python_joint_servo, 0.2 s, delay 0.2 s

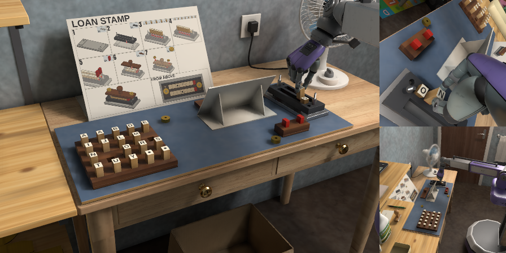R joints 16 84 198 29 -90 -118, 701 -104 89, 16 -12 -98, -12 98 -14, 0, tips 16 36 121, 16 64 123, 7 33 70, -8 29 64, -17 31 57. Torso joints 635. Base. Camera -160 612 566, 80 -33 -50, -38 -93 1
arm.servo_j([0.281, 1.467, 0.198, 0.510, -1.568, -2.062])
arm.gripper.move(0.000)
arm.move_thumb(0.016, 0.036, 0.121)
arm.move_index(0.016, 0.064, 0.123)
arm.move_middle(0.007, 0.033, 0.070)
arm.move_ring(-0.008, 0.029, 0.064)
arm.move_little(-0.017, 0.031, 0.057)
torso.move(0.635)
base.move(0.000, 0.000, 0.000)

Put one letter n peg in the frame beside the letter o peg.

arm.servo_j([0.276, 1.460, 0.199, 0.508, -1.567, -2.056])
arm.move_thumb(0.017, 0.049, 0.117)
arm.move_index(0.018, 0.051, 0.119)
arm.move_ring(-0.009, 0.029, 0.062)
